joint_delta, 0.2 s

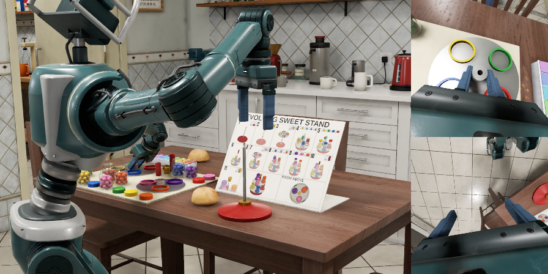R joints 129 76 -97 113 -68 115 -139, 339 -362 370, -1 0 -100, 0 100 0, 110. L joints 71 61 -114 38 70 -66 -68, 353 766 28, -32 62 -72, 88 47 1, 32. Torso joints 365. Base. Camera -233 -1522 575, 36 92 -18, 93 -37 -2

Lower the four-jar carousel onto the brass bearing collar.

R500501500500500500499500 L512510499516492492503489 B500500500
